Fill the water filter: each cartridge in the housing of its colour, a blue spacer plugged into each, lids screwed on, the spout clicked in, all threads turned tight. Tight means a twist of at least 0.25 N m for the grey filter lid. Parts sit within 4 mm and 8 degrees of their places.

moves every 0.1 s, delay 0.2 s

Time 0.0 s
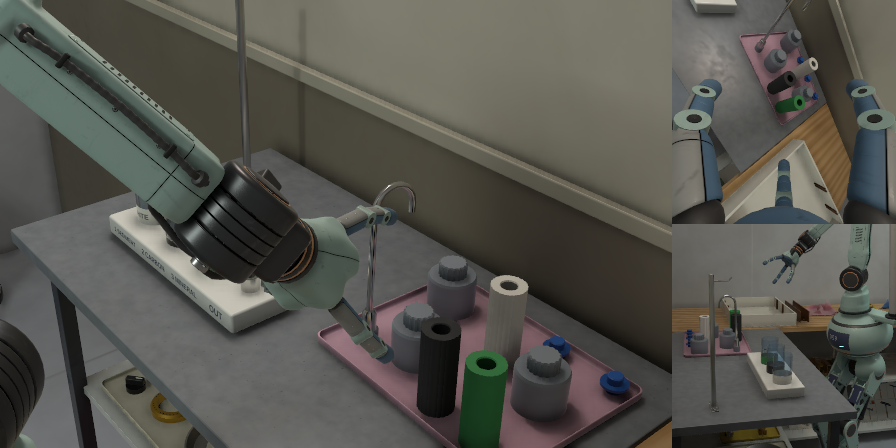C529 R505629451537566566593477471142t500418647i571541647m429541647e410537416

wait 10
R500496500e500497500
R501488501e500489499
R501481502e502480499
R501480502500500500500e503476498
R500486501e504479498
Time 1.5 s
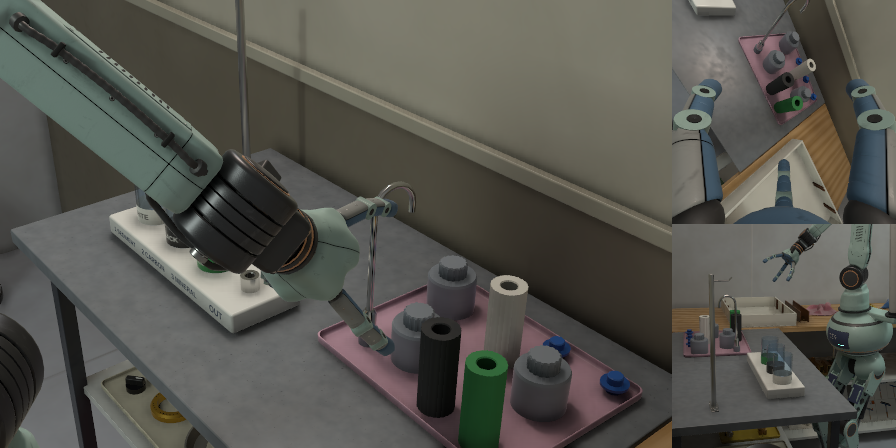C529 R505625451537565566593477471142t500418647i571541647m429541647e410535416

R499496499e503489499
hold
hold
R499498498
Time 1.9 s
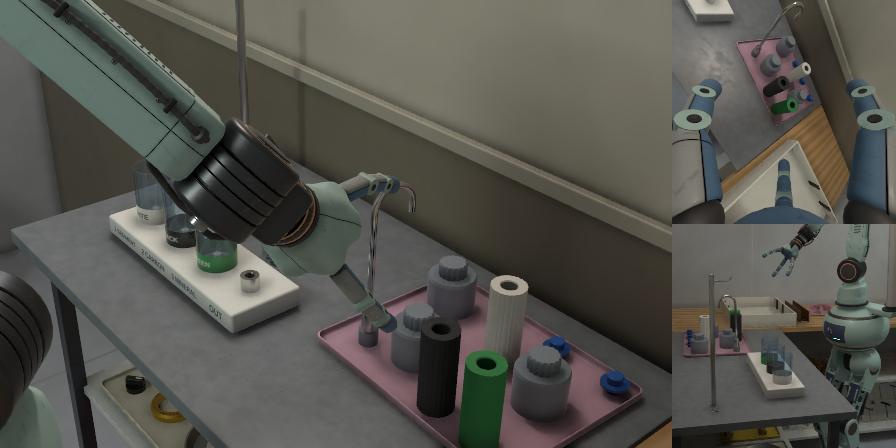C529 R505620452537565566593477471142t500418647i571541647m429541647e411527416

hold
hold
B506502500
B516506500
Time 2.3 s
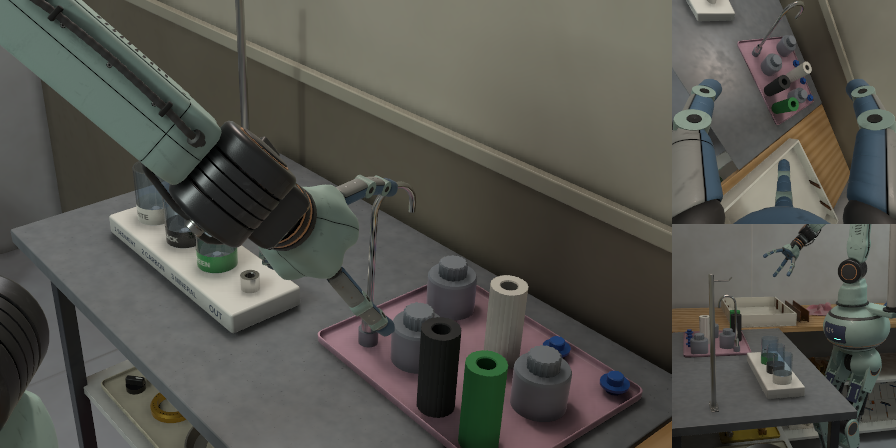C529 R505620451537565566593477471142t500418647i571541647m429541647e411528416

B523508500
B520507500
hold
B502500500
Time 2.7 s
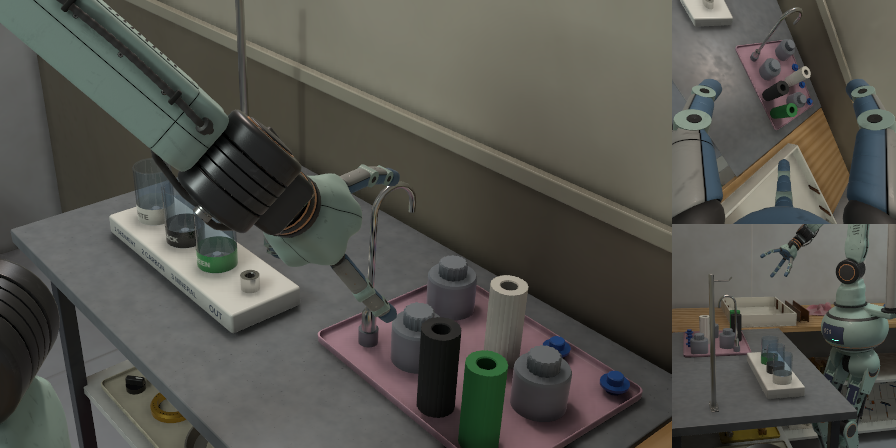C529 R506620458537565566593477471142t500418647i571541647m429541647e412528422

hold
B501500500
B503501499
B505502499
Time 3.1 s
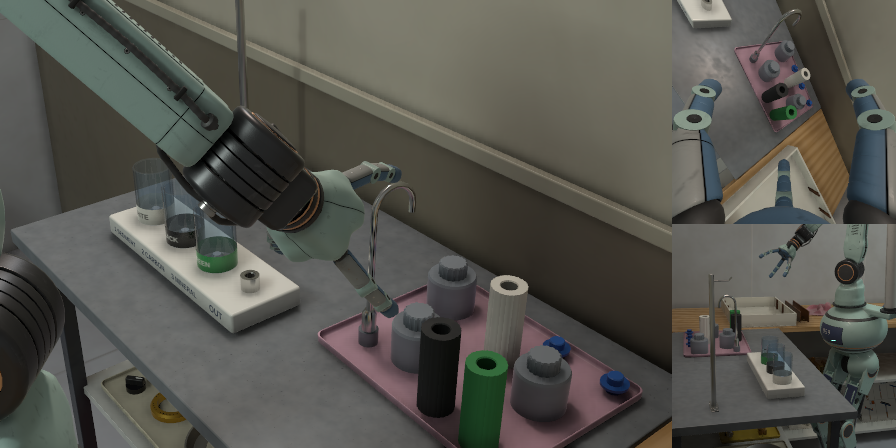C529 R506620458537565566593477471142t500418647i571541647m429541647e413528424

B505502500
B506502500
B507502500
B507503500
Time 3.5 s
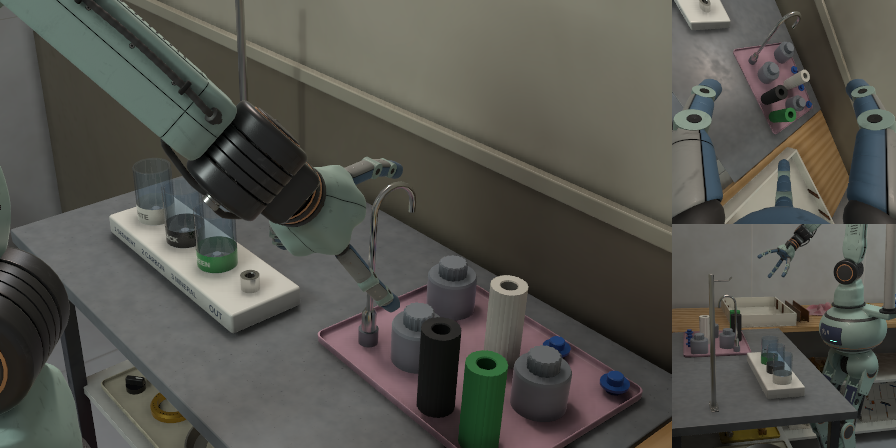C529 R506620461537565566593477470142t500418647i571541647m429541647e413528426

B508503500
B508503500
B509503500
B509503500
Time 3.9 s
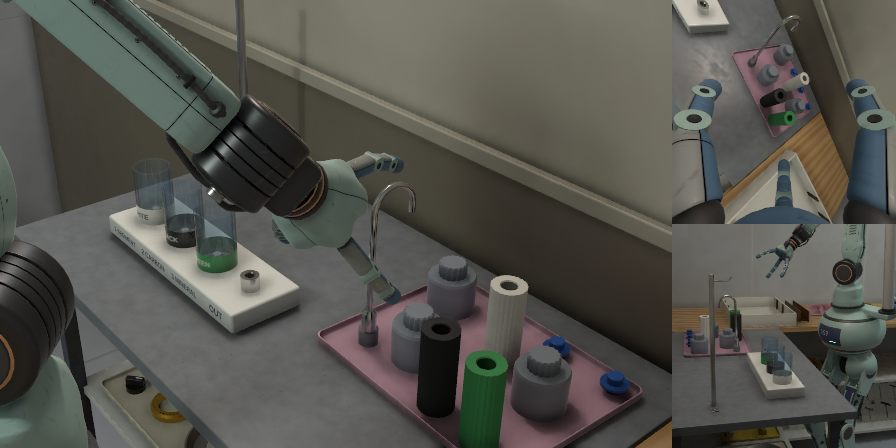C529 R507620465537565566593477470142t500418647i571541647m429541647e413528429

B510503500
B510503500
B510503500
B510504500
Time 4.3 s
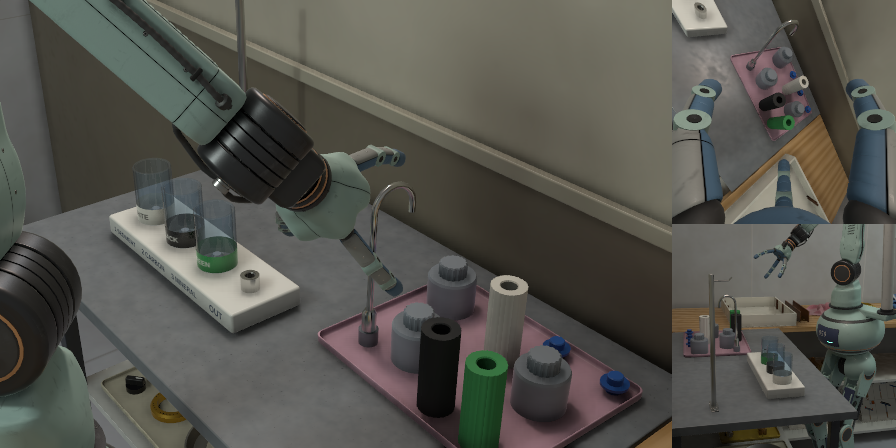C529 R508620469537565566593477470142t500418647i571541647m429541647e414528433

B510504500
B510504500
B510503500
B510503500
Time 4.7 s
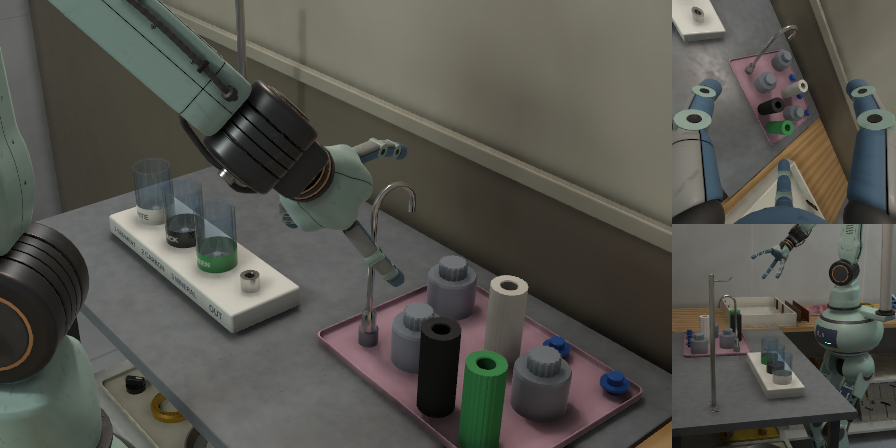C529 R508620473537565566593477470142t500418647i571541647m429541647e415528438

B510503499
B509503499
B509503500
B508503500
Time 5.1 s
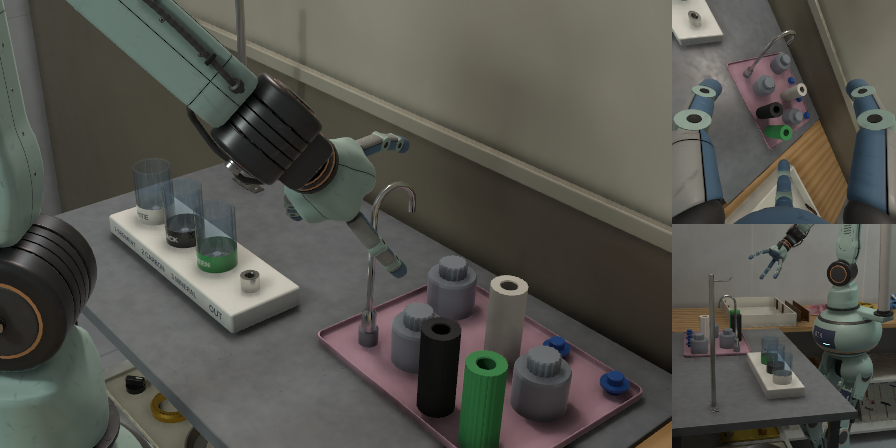C529 R509620478537565566593477470142t500418647i571541647m429541647e416528443

B508503500
B507503500
B507502500
B506502500
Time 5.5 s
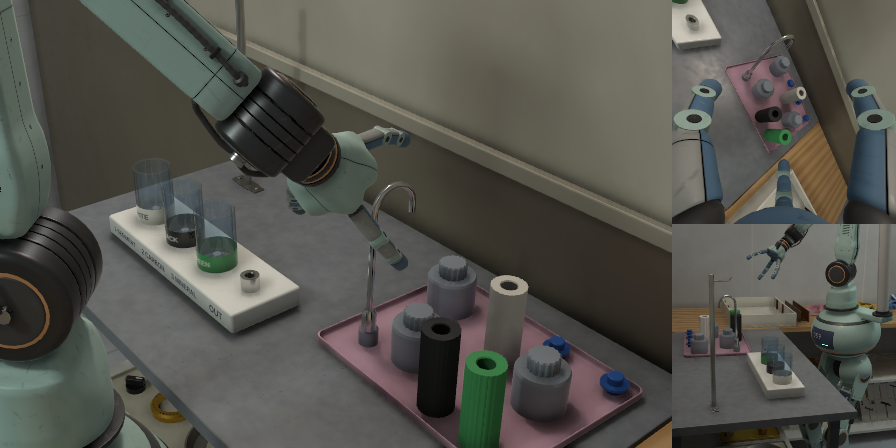C529 R510620481537565566593477470142t500418647i571541647m429541647e416528446

B505502500
B504502500
B504501500
hold
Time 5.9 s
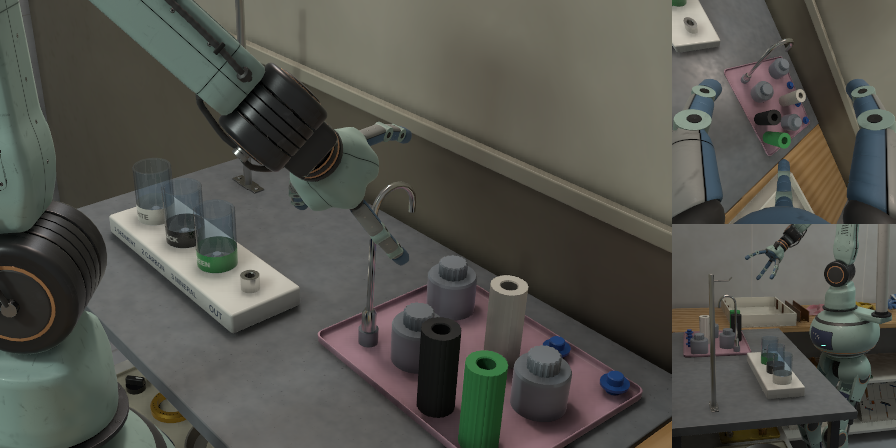C529 R510620484537565566593477470142t500418647i571541647m429541647e417528449

B502500500
hold
hold
hold
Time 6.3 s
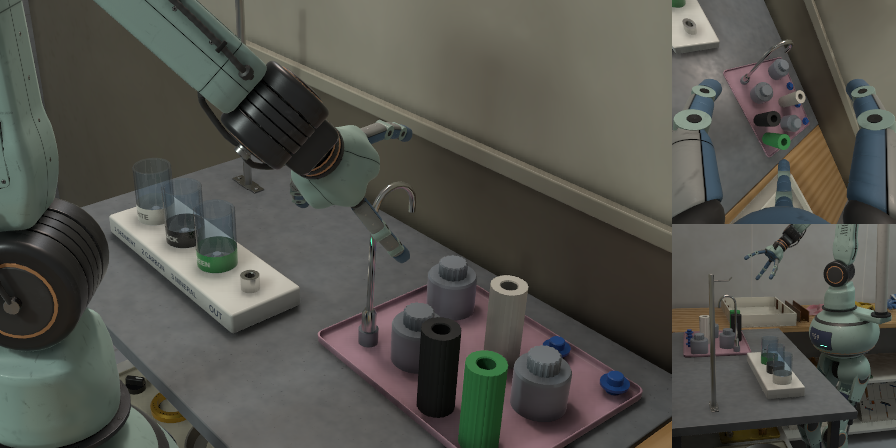C529 R511620485537565566593477470142t500418647i571541647m429541647e417528450

hold
hold
hold
hold
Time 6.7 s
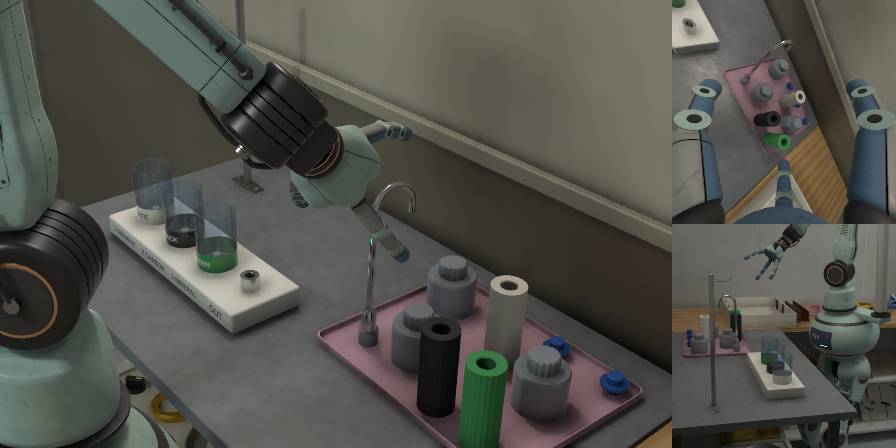C529 R511620485537565566593477470142t500418647i571541647m429541647e417528450

hold
hold
hold
hold
